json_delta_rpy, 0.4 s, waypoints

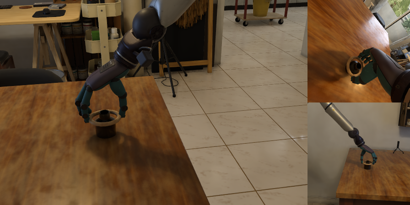R 567 438 851, 5 -4 -100, 68 74 1, 68, tips 15 6 124, 21 89 126, 4 89 126, -12 84 121, -28 85 109. Camera 31 962 1227, 54 -73 -42, -81 -59 -2

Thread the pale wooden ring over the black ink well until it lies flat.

{"arm": {"position": {"x": -0.5, "y": -0.3, "z": -12.8}, "rotation": {"roll": 0.1, "pitch": 0.0, "yaw": 0.0}, "grip": 0.55, "thumb": {"thumb_x": 0.1, "thumb_y": 4.4, "thumb_z": 0.6}, "index": {"index_x": 0.0, "index_y": -1.7, "index_z": 0.1}, "middle": {"middle_x": 0.0, "middle_y": -1.5, "middle_z": -0.1}, "ring": {"ring_x": 0.0, "ring_y": 1.6, "ring_z": -0.2}, "little": {"little_x": 0.0, "little_y": -0.2, "little_z": 0.0}}}
